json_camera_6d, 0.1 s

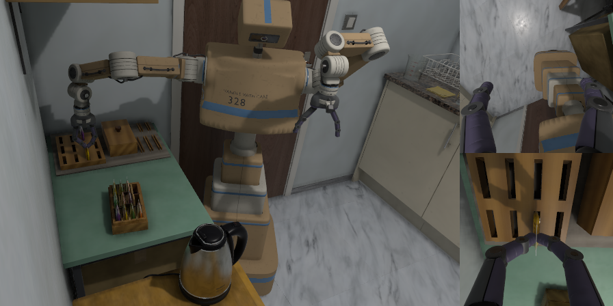R -589 -34 1511, -10 84 54, 90 -15 41, 0, tips 0 -7 145, 0 6 146. L 303 -75 1280, -10 83 54, -99 -9 -5, 126, tips 0 75 146, 0 -74 147. Base. Camera 937, 10 -83 -54
{"right": {"position": [-0.589, -0.034, 1.511], "rotation": [-0.419, -0.528, 0.738, 0.902, -0.149, 0.405], "gripper": 0.000, "thumb": [0.000, -0.007, 0.145], "index": [0.000, 0.006, 0.146]}, "left": {"position": [0.303, -0.075, 1.280], "rotation": [-0.004, 0.545, -0.838, -0.995, -0.087, -0.052], "gripper": 0.126, "thumb": [0.000, 0.075, 0.146], "index": [0.000, -0.074, 0.147]}, "base": [0.000, 0.000, 0.000]}

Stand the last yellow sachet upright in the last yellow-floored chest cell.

{"right": {"position": [-0.588, -0.035, 1.510], "rotation": [-0.420, -0.528, 0.738, 0.902, -0.149, 0.406], "gripper": 0.000, "thumb": [0.000, 0.014, 0.133], "index": [0.000, -0.025, 0.125]}, "left": {"position": [0.303, -0.075, 1.280], "rotation": [-0.004, 0.546, -0.838, -0.995, -0.088, -0.052], "gripper": 0.126, "thumb": [0.000, 0.075, 0.146], "index": [0.000, -0.074, 0.147]}, "base": [0.000, 0.000, 0.000]}
